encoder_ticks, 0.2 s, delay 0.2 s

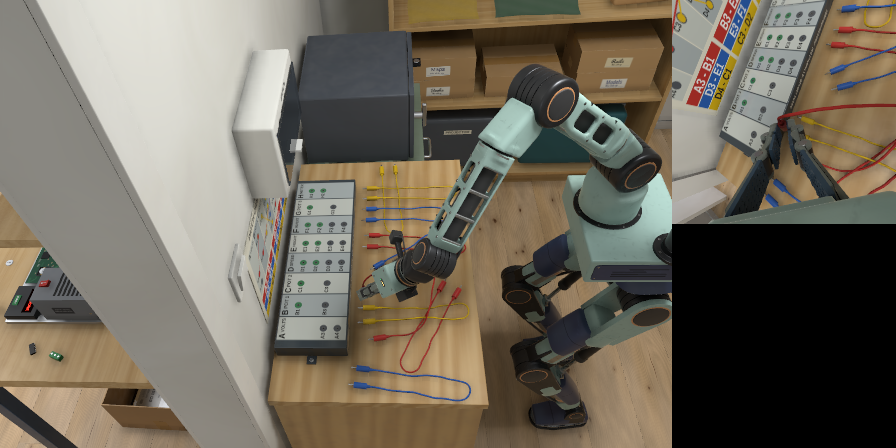R joints -22 39 15 102 112 -43 -37, 591 198 889, 51 -27 -82, -77 -58 -28, 12. Torso joints 329. Base. Camera 506 942 2005, 12 -65 -75, -99 -7 -10
1799,2495,2216,3205,3326,1558,1626,12,329,0,0,2048

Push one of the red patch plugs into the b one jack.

1858,2660,2269,2882,3393,1428,1240,0,329,0,0,2048
